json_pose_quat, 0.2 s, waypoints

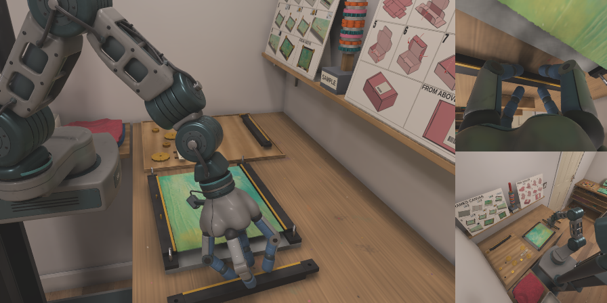R 415 -362 32, 27 -29 -92, 93 -18 33, 47, tips 0 -34 158, 33 0 157, 0 33 158, -33 0 157. Base. Camera 256 -844 520, 21 87 -44, 97 -23 1
{"arm": {"position": [0.415, -0.362, 0.032], "rotation": [0.203, 0.767, 0.608, 0.018], "gripper": 0.047, "thumb": [0.000, -0.034, 0.158], "index": [0.033, 0.000, 0.157], "middle": [0.000, 0.033, 0.158], "ring": [-0.033, 0.000, 0.157]}, "base": [0.000, 0.000, 0.000]}

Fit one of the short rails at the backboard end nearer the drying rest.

{"arm": {"position": [0.415, -0.366, 0.047], "rotation": [0.200, 0.769, 0.606, 0.018], "thumb": [0.000, -0.033, 0.158], "middle": [0.000, 0.033, 0.157]}}
